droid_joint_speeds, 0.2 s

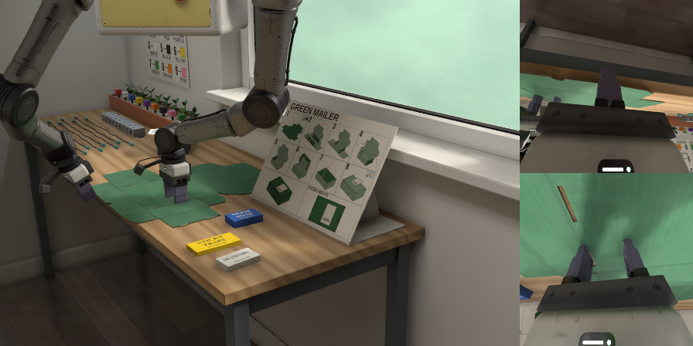R joints 19 -7 -88 66 19 -74 120, 209 140 795, 0 0 -100, 61 79 0, 50. L joints -39 17 15 94 50 -49 -66, 149 395 795, 30 -23 -93, 61 79 0, 0. Torso joints 578. Base. Camera -1323 -676 1421, 89 32 -31, 33 -94 -3

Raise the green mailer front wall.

[0.00, 0.00, 0.00, 0.00, 0.00, 0.00, 0.00, 0.47, 0.15, -0.02, -0.09, -0.29, 0.03, 0.14, -0.12, 1.00, 0.000, 0.000, 0.000, 0.00]
